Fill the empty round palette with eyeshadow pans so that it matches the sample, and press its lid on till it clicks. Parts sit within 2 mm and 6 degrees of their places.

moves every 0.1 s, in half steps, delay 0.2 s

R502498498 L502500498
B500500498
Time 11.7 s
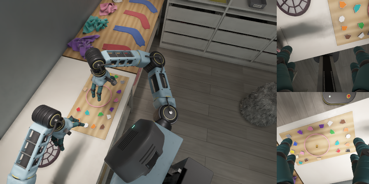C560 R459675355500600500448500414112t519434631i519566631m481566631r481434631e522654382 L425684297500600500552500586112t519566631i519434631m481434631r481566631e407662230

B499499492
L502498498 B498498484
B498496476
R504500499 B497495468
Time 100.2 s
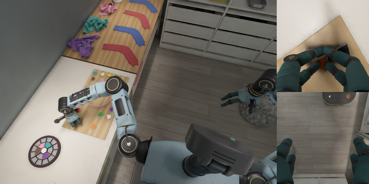C560 R626675336500600500403500526112t519434631i519566631m481566631r481434631e670654283 L403744333491599494436499577000t519506629i519494628m481486630r481513630e477662348

L491456485500518500500t500494497i500510495m500517493r500483493
L481458475500534500500t500493497i500511495m500518492r500482492
L469462465500550500500t500492496i500512494m500519491r500481491
L461470456500568500500t500492496i500513493m500521490r500479490e460478483
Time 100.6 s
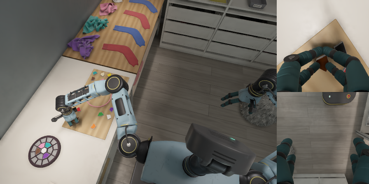C560 R627675336500600500403500526112t519434631i519566631m481566631r481434631e670654282 L401737331491599495445499583000t519506629i519494628m481486631r481513631e477658348

L456480451500578500500t500491495i500515492m500522489r500478489e453476478
L455488445500584500500i500516491m500523488r500477488e446480473
L455494445500586500500t500490495i500517491m500524488r500476488e444484470
L457498445500586500500t500489495i500518490m500525487r500475487e443488468
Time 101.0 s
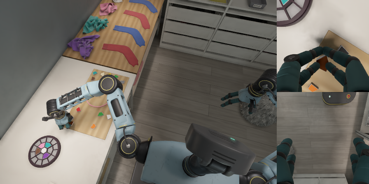C560 R626675336500600500403500526112t519434631i519566631m481566631r481434631e670654282 L394733323490599499486499599000t519505628i519494628m481486630r481513631e469654344

L459498444500586502500t500488494i500519489m500526486r500474486e445490465
L461498444500586502500t500488493i500519488m500527485r500473485e444496463
L463498444500586502500t500487493i500520487m500528484r500472484e446494459
L465500443500584502500t500486492i500521486m500529483r500471483
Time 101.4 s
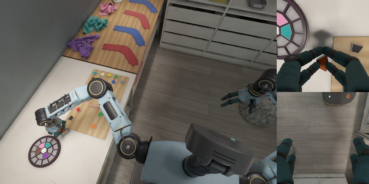C560 R626675336500600500403500526112t519434631i519566631m481566631r481434631e670654282 L386733314491599504539499592000t519505628i519495628m481486630r481513631e458653337

L465500443500584502500i500522486m500530482r500470482
L467502441500586502500t500485491i500523485m500531481r500469481
L469506441500584502500
L471514442500578502500
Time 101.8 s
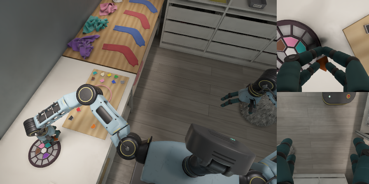C560 R626675336500600500403500526112t519434631i519566631m481566631r481434631e670654283 L379733304494599509580500560000t519505628i519495628m481486630r481513631e448653329

L476522449500568502500
L483530462500552500500i500524484m500532480r500468480
L489534474500534500500
L494532487500518502500
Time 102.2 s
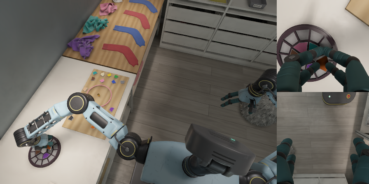C560 R626675336500600500403500526112t519434631i519566631m481566631r481434631e670654283 L375737295498599510598500520000t519505628i519495628m481486630r481513631e441657321

L499524494
L501514496
hold
L502500498
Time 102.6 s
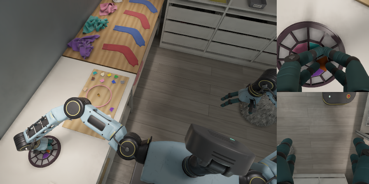C560 R626675336500600500403500526112t519434631i519566631m481566631r481434631e670654283 L374742294499599511599500512000t519505628i519495628m481486630r481513631e439659319

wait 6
L504498499500500498500
L504500499
L504502499
L502504498
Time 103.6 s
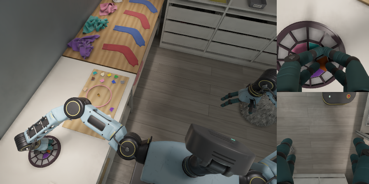C560 R626675336500600500403500526112t519434631i519566631m481566631r481434631e670654283 L374742294499599510599500512000t519505628i519495628m481486630r481513631e439659319

L502506498
L502508498
L502508498
L502508498
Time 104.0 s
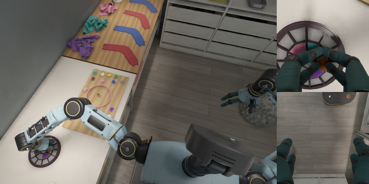C560 R626675336500600500403500526112t519434631i519566631m481566631r481434631e670654283 L374743294499599510599499512000t519505628i519495628m481486630r481513631e438659318

L502506498
hold
hold
hold
